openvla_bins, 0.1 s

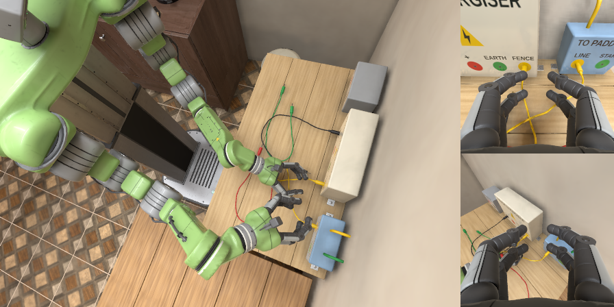R 167 148 661, 84 -21 50, 41 85 -33, 31, tips 18 -24 147, 18 24 146, -18 24 146, -18 -24 146. L 230 102 894, 89 40 21, -36 91 -19, 32, tips 18 24 146, 18 -24 146, -18 -24 147, -18 24 147. Base. Camera 1847, -20 -28 -94

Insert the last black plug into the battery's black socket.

128 128 128 128 128 128 65 128 128 128 128 128 128 128 128 128 128 128 128 129 118 133 128 128 128 64 128 128 128 128 128 128 128 128 128 128 128 128 128 128 128
